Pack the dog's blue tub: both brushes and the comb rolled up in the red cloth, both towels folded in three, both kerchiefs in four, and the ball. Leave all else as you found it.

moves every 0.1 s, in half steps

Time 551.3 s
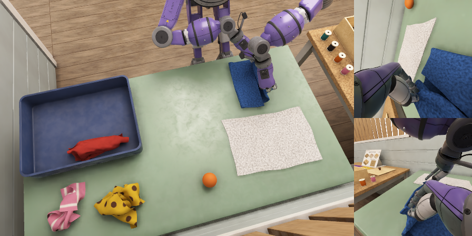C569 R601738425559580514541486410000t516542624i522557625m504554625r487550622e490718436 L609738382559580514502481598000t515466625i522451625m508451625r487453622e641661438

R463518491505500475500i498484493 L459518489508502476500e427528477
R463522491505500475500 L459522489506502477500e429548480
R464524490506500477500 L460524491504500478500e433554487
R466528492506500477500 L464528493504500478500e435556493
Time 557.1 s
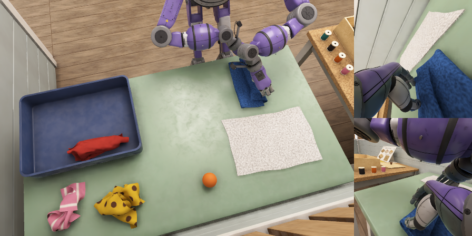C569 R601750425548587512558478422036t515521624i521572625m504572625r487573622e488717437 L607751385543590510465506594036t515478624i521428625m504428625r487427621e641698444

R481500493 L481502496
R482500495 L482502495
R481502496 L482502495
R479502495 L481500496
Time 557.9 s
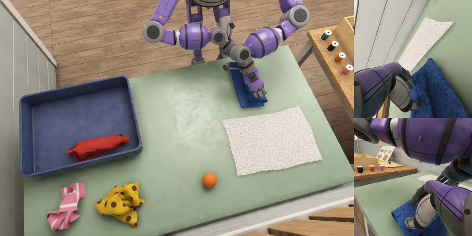C569 R593750423549587511558478422036t515521624i521572625m504572625r487573622e480713439 L598751383543590510465506594036t515478624i521428625m504428625r487427621e633699442

R482500495 L483500497
R489500498 L491500497
R497500499
L500500500
hold
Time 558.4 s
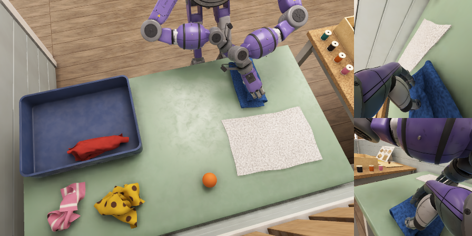C569 R591750423549587512558478422036t515521624i521572625m504572625r487573622e477712440 L597751383543590510466506594036t515478624i521428625m504428625r487427621e631698441

L497500499
R492500498 L491500497
R486500497 L482500495
R483500497 L479500495
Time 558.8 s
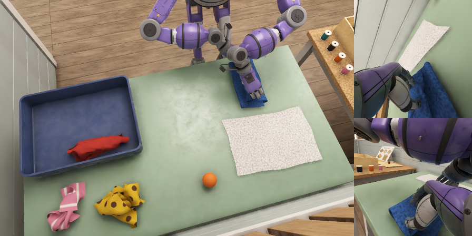C569 R589750423549587512558478422036t515521624i521572625m504572625r487573622e476711441 L595751382543590510465506594036t515478624i521428625m504428625r487427621e629698440

R482500495 L478500496
R482500495 L478500496
R482500495 L478500496
R482500495 L479500495
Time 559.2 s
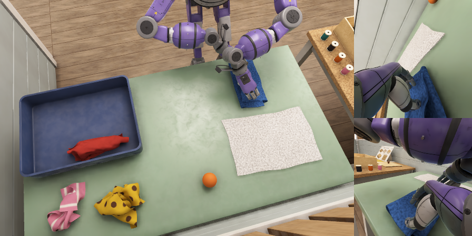C569 R585750422549587512558478422036t515521624i521572625m504572625r487573622e472709442 L590751381543590510465506594036t515478624i521428625m504428625r487427621e624698439

R479500495 L478500496
R479500495 L477498494
R479498495 L474496494
R478494496e482478502 L477496494
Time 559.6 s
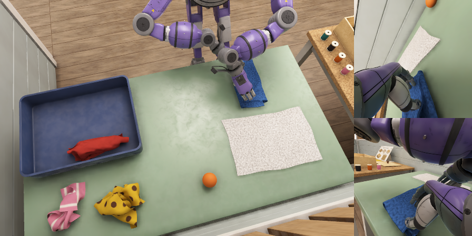C569 R581750421549587512558478422036t515521624i521572625m504572625r487573622e469706444 L585751380543590510465506594036t515478624i521428625m504428625r487427621e619698439

R477492494e481474503 L477494494
R477486494e480474506 L475486495
R474482494e478472507 L477478494
R475474495e479470505 L478474496
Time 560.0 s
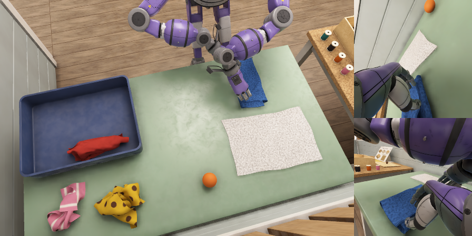C569 R576747419549587511558478422036t515521624i521572625m504572625r487573622e464700445 L580748379543590510466506594036t515478624i521428625m504428625r487427621e613696438

R481470496e481470503 L482470495
R489480498 L489480498
L497494499
hold
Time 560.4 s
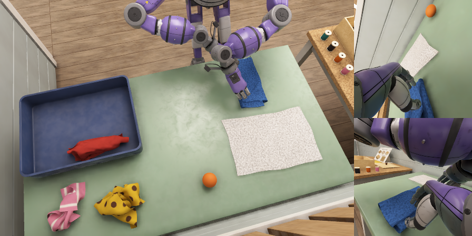C569 R573743419549587511558478422036t515521624i521572625m504572625r487573622e462696445 L577744378543590510465506594036t515478624i521428625m504428625r487427621e611694437

hold
R503498501497502509500t500498500i500502500m500503500r500503500 L509498499501512509500t500503500i500498500m500498500r500497500
R508498502495504518500 L515496497502522518500
R511498502497506521500m500502500 L519496497502526521500e575498505
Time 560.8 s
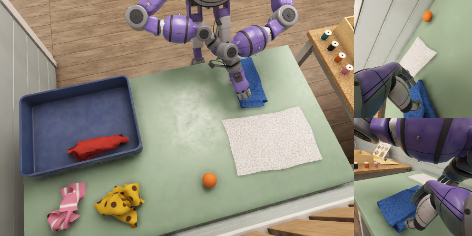C569 R574743419541591509558481421040t515520624i521574625m504575625r487575622e464697443 L579744378536593507476503597040t515481624i521426625m504426625r487425621e618695438

R509498503497508521500 L518496498501528519500
R507498503496506519500 L516496499502528518500
R509498503496506519500 L516496499502528518500
R509498503496506519500 L518498498502528518500
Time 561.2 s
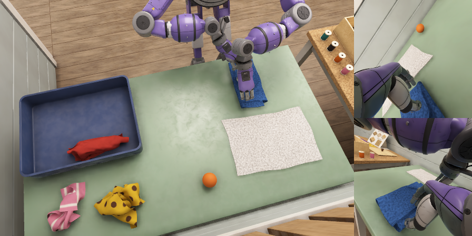C569 R575743420527596505557488418040t515519624i521574625m504575625r487575622e470700438 L582743377524597501497500600040t515481624i521426625m504426625r487425621e633695440

R509498503496506519500 L518498498502530518500
R511498502498506518500 L516498499504530517500
R511500502500506517500 L516500499503530515500
R509500503498506516500 L516500499503530515500
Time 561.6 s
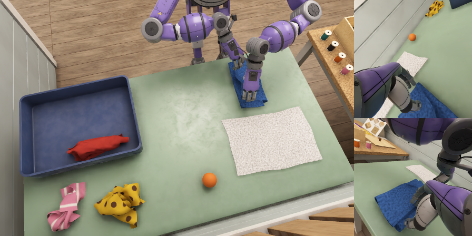C569 R577743420515599503554494416040t515519624i521574625m504575625r487575622e479703432 L585743376513599499520498598040t515481624i521426625m504426625r487425621e645695444

R509500503498506516500e543504474 L516498499505530514500e541492518
R509500503498506516500e545502474 L516498499503532512500e537490516
R509500503497506514500 L514498500502532511500
R509500503498506511500 L513500501502532511500
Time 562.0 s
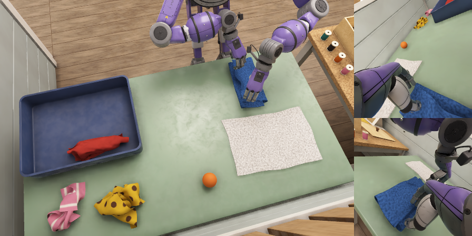C569 R578743421505600501551498414040t515519624i521574625m504575625r487576622e488704427 L588743376505600499540498591040t515481624i521426625m504426625r487425621e653694448

R509498503498506508500 L513500501501532509500
R509498503499506506500 L513500501502532506500
R509500503499506506500 L513500501502534503500
R509502503499506503500 L510500500499534503500
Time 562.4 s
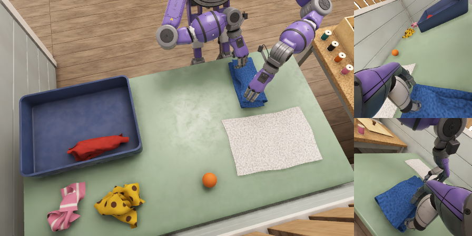C569 R580742421500600500546500411040t515519624i521574625m504575625r487576622e495705425 L590742377500600500564500577040t515481624i521426625m504426625r487425621e656693450

R509504503500506500500 L510502500499532503500
R509508503500506500500 L511508502500534500500
R509510503500506500500 L508512502500534500500
R509514503500506500500 L507514503500534500500
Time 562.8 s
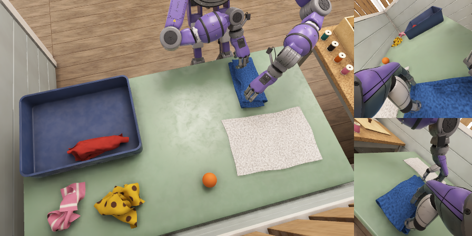C569 R582744422500600500542500409040t515519624i521574625m504575625r487576622e499708424 L592744377500600500582501558040t515481624i521426625m504426625r487425621e656694450

R508518504 L507516503500534500500
R508518504500504500500 L505518504500534500500
R509516503500504500500 L503516505500530500500e486498490
L504510502500520500500e490496492
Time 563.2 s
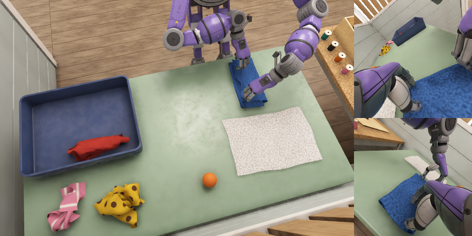C569 R584748423500600500540500408040t515519624i521574625m504575625r487575622e501710425 L593748378499600500593501537040t515481624i521426625m504426625r487425621e653695449

hold
hold
hold
R502508499 L500508500
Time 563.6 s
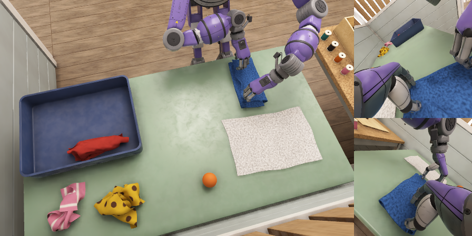C569 R584748423500600500540500408040t515519624i521574625m504575625r487576622e501710425 L593748378499600500593501536040t515481624i521426625m504426625r487425621e652695448

R502518496 L500518500
R501520494 L499522498
R501520494 L499520498
R501520494 L500518500
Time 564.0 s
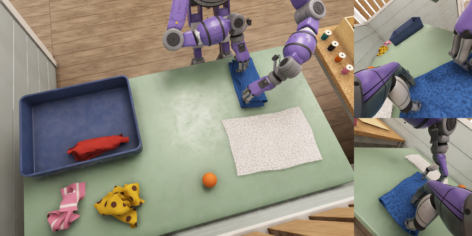C569 R584753422500600500540500408040t515519624i521574625m504575625r487576622e501712426 L593752378499600500593501536040t515481624i521426625m504426625r487425621e651697448

R502518496e498502501 L500518500
R501518494 L500520500
R501518494 L500520500
R501514497 L500514500
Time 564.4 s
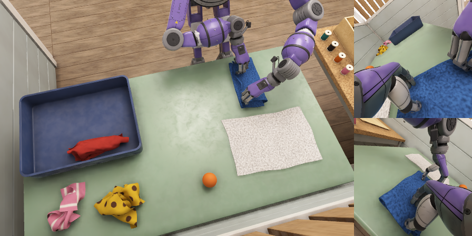C569 R585755421500600499540499408039t515519624i521573625m504573624r487575622e501712427 L593755378499600499593501536041t515482624i521426625m504426625r487425621e650699449

R499512498i500503501m500502501 L502514499i500499500
Lm500499501
R499512498m500503501r500500499
Ri501504501m500503502 Lt500498500m500498501
Lt500498501
Rt501503500i500499500m500500501r500498500 Lt500497501i500501501m500501501r500503500
Rt500505500i500496500m500496500r500496501 Lt500495500i500504500m500504500r500505500
R501514497i500496500 Lt500494499i500505500m500504500
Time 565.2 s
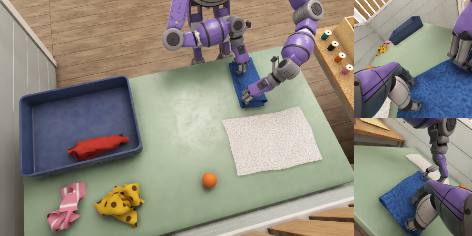C569 R585755421501600499540499408037t515520624i521571625m504572625r487574621e501712427 L593755378499600499593501536039t515481625i521427626m504427625r487427621e650699448

Rt500505500i500496500m500496500r500495500 Lt500493499i500506500m500505500r500505500
Rt501505500i500496500m500496501r500494500 Lm500504500r500505500
Ri500496500r500494500 Li500505500m500504500r500505500
Rt501505500i500496500m500496500r500495500 Lt500496500i500506499m500504500r500505500
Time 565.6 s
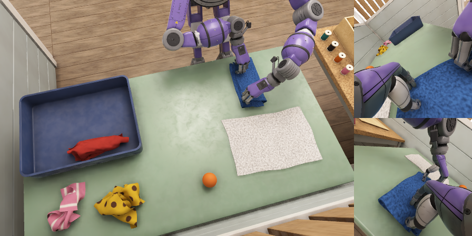C569 R585755420501600499540499408030t515523624i521568625m504568625r487567622e501712427 L593755377499600499593501536031t515478624i521431626m504432625r487434621e650699448

Rt500505500i500495500m500495500r500494500 Lt500495500i500507499m500504500r500505500
R497514502t500505500i500495500m500495500r500494500 Li500506500m500504500r500505500
Rt500506500i500494500m500495500r500494499 Lt500499500i500505500m500504501r500505500
R497514502t500506500i500494500m500495500r500493499 Li500506500m500504501r500505500
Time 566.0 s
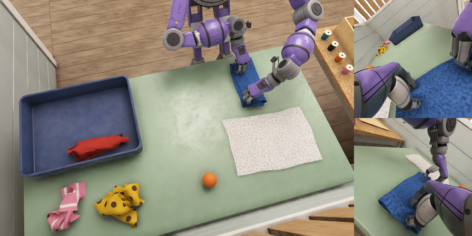C569 R585755420501600499540498408023t515526625i521564626m504564625r487562622e501712427 L593755377499600499593501536026t515477625i521436626m504436625r487440621e650699448

Rt500507500i500493500m500495500r500493499 Li500507499m500505500r500505500
Rt500507499i500498499m500500499 Li500507500m500505500r500505500
Rt500505499i500495499m500498500 Li500507500m500505500r500505500
Rt501517495i500488496m500494498r501497500 Li500507499m500505500r500505500
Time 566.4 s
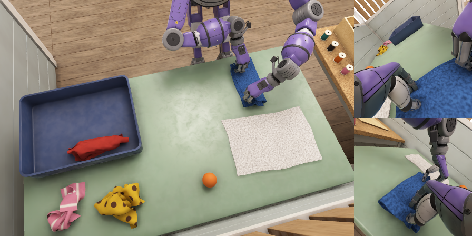C569 R585755420501600499540498408019t515529625i521563626m504564625r487557622e501712427 L593755377499600499593501536022t515478625i521442627m504441625r487446622e650699448

Rt503528489i499480493m501490497 Li500509499m500505500r500505500
Rt504534485i499477491m501488496 Li500508499m499505500r500505500
Li499502499m499505500
Lm500505500
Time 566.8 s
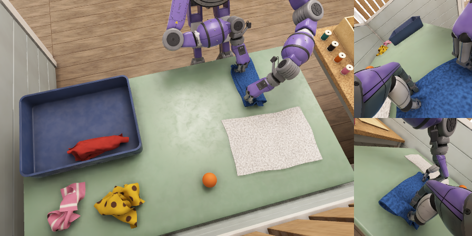C569 R585755420501600499540498408008t515537623i521559626m505560625r488555622e501712427 L593755377499600499593501536016t515479625i521448626m504447625r487452622e650699448

Ri499479491m500490496r500498500 Lm500505500
Rt504529486m500489496 Lt500494499i500502499m500501499
Rt504530486i499478491r500497499 Lt501481496i500510497m500504497
Lt503469491i499517494m501508496
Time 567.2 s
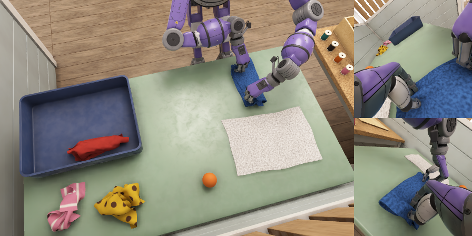C569 R585755420501600499540498408008t515537623i520559626m504560625r488554622e501712427 L593755378499600499593501536013t515476624i521448625m504449625r487452622e650699448

Lt504462486i498521490m501510495
Ri499478491m500489496 Lm501510496
L503514501502500499500t503466486i495518491
R497514502t504531485r500497500 Lt504466486i497520491m501510496
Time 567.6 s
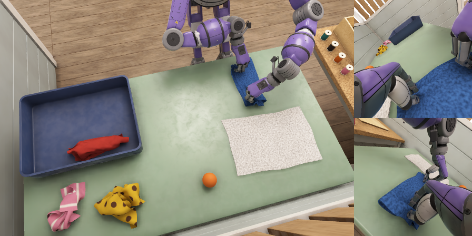C569 R585755420501600498540498408007t516536624i523557626m504559625r488554622e501712427 L593755378499600500593501536004t515470624i521451625m504451625r487452622e650699448

R498514501i496479491m501489495 L502514499t504466486m501511495
Lt504464485i497521489m502512495
hold
R501514502r500498499
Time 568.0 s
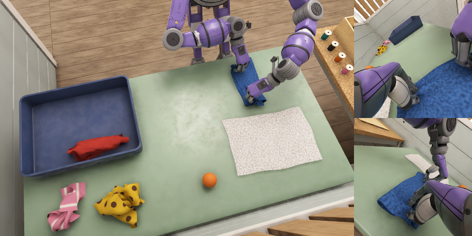C569 R585755419500600499539499408006t518536624i526556626m504558625r487552622e501712427 L593755378500600500593500536003t515470624i521452625m505453625r487452622e650699448

Rm500489496
R501514502t502533485 L502514499
R500514500i494480491
R500516500
Rt502534484i495479491r500498500
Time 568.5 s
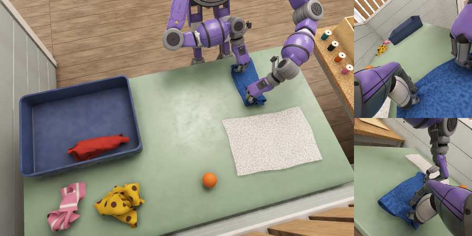C569 R585755419501600499540499408006t516536624i523557626m503557625r487552622e501712427 L593755378500600500593500536003t515470624i521452625m504453625r487452622e650699448

R499516498m501489495
R499516496i498478490
Ri499477490
R498516497501502502500
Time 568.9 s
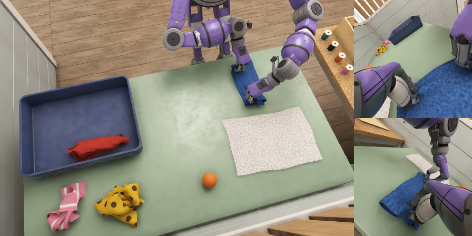C569 R586755419501600499540499408006t515536624i520556626m503557625r487550622e501712427 L593755378500600500593500536003t515470624i521452625m504453625r487452622e650699448

hold
hold
hold
Rr501499500
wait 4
R500504500 L503504498
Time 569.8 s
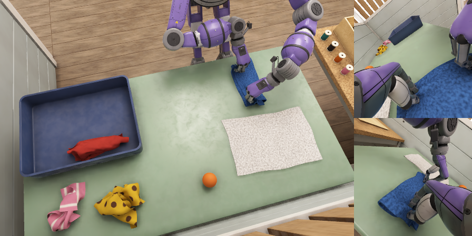C569 R585755419500600499539499408006t516535624i522556626m503557625r488550622e501712427 L593755378500600500593500536003t515470624i521452625m504453625r487452622e650699448

R500494500 L503494498
R500486500 L503484498
R501478502m501489495r500498499e503486491 L503476501t504464485
R502474503 L501474502
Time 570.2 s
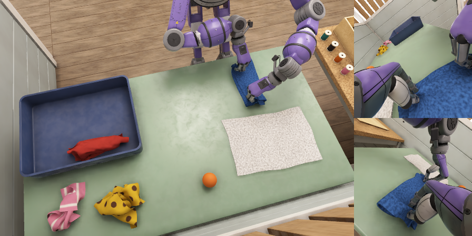C569 R585752419500600500539500408006t516536624i523556626m503557625r488550622e502711425 L593751378500600500593500536002t515469624i521451625m504453626r487452622e651697448

R502474503 L502474499
R501474502t503535483 L502474499t504464484
R501474502 L502474499
R501476502 L503476501
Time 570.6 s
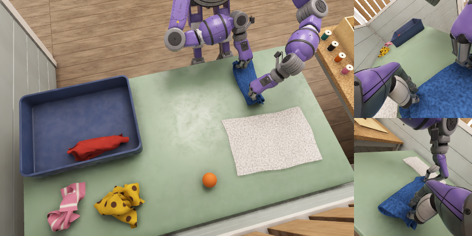C569 R586746419500600500539500408005t516536624i523556626m503557625r487550622e503709424 L594746377500600500593500536002t515469624i521451625m504453626r487452622e652695448

R501476502 L502476499
L500486500
R500496500 L500496500
hold
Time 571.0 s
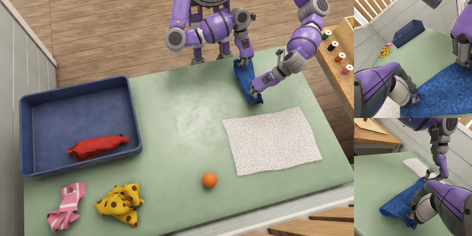C569 R586742420500600500539500408005t516536624i523556627m503557625r487550622e504708423 L594742378500600500593500536002t515469624i521451625m504453626r487452622e653693448

hold
hold
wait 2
R500478500 L500478500
R498454501 L500454500500498500500e509472496
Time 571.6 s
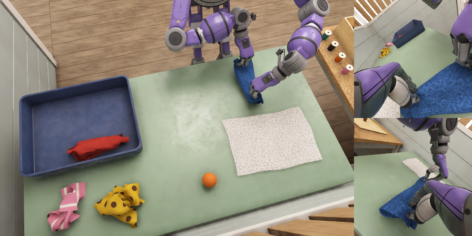C569 R586741419500600500539500408005t516536624i523556627m503557625r487550622e504707423 L594741378500600500593500536002t515469624i521451625m504453626r487452622e653693448

R494448502501492502500 L504448502500492500500
R487458499501484502500 L510456508500484500500
R483472497500476500500e459470494 L517472510500476500500
R478480496502470499500 L518482512500472500500
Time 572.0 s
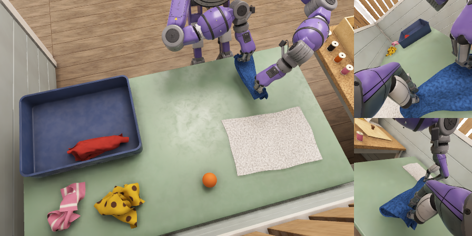C569 R584731419500600499549500413005t517536624i523556627m503557625r487550622e501701420 L596731379500600500589500546002t514469624i521451625m504453626r487452622e659687449

R476486497502470499500 L518490512502470499500
R475488495500470500500 L518488512500468500500
R477488494500468500500 L519488514500468500500
R478486496500468500500 L520486515500470500500
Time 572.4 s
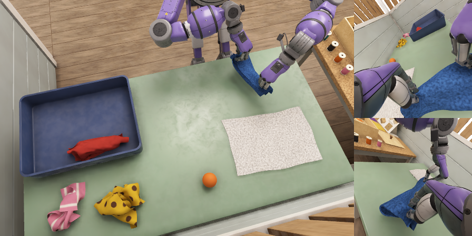C569 R578728418500600500568500427005t518536624i523557627m503556625r488550622e488696423 L600729382500600500575500566002t513469624i521451625m504453626r487452622e665686454

R478486493500470500500 L518484517500470500500
R479484490502470499500m501489495 L517482518500468500500
R481484489503470501500i497476489 L515484519501470502500e521484517
R481484489500470500500 L515484522503470501500
